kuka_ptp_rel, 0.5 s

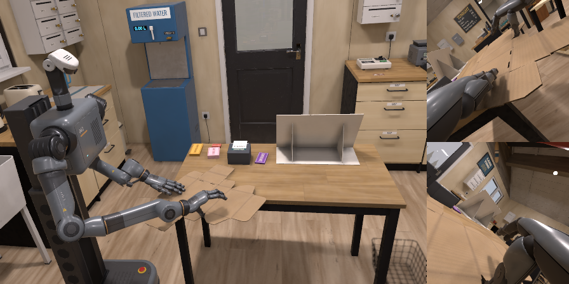R joints 9 27 -35 94 14 -7 13, 623 -69 846, 56 37 -74, 61 42 67, 96, tips 17 -9 122, 29 106 123, 6 107 125, -18 107 121. L joints -36 12 -41 119 -44 -43 46, 362 96 770, 21 -1 -98, -98 3 -21, 28, tips 58 -104 74, 33 -143 96, 6 -153 101, -22 -144 97. Torso joints 675. Base. Camera 806 -1220 1725, -12 89 -44, 99 9 -8

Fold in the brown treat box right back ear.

R: PTP_REL {A1 16.31, A2 3.61, A3 -13.04, A4 -12.36, A5 10.09, A6 7.84, A7 2.98}
L: PTP_REL {A1 -0.35, A2 -0.28, A3 -0.30, A4 -0.16, A5 -0.65, A6 0.15, A7 0.23}
L: GRIP(12.8)
